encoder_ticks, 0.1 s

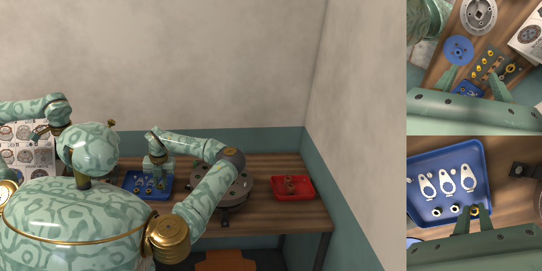R joints 118 23 -98 102 -112 101 34, 506 -61 45, 0 0 -100, 22 -98 0, 18. L joints 139 53 -81 131 -98 127 -12, 358 200 205, 0 0 -100, 77 64 0, 66. Torso joints 169. Base. Camera -513 -494 991, 81 22 -55, 27 -96 2
3394,2307,929,3212,771,3203,2437,18,3625,2655,1123,3541,932,3492,1913,66,169,0,0,2048

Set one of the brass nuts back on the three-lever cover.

3414,2307,937,3208,785,3220,2425,0,3625,2654,1123,3541,932,3492,1913,66,169,0,0,2048
